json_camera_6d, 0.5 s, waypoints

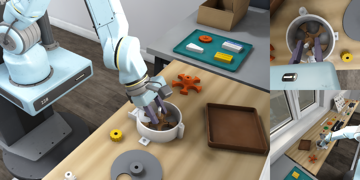R 54 74 663, 44 84 31, -57 53 -63, 33. Camera 518, 0 -77 -64
{"arm": {"position": [0.054, 0.074, 0.663], "rotation": [0.697, -0.097, -0.710, -0.568, 0.529, -0.630], "gripper": 0.033}}

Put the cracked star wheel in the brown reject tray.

{"arm": {"position": [0.055, 0.074, 0.664], "rotation": [0.696, -0.097, -0.711, -0.569, 0.530, -0.629], "gripper": 0.015}}
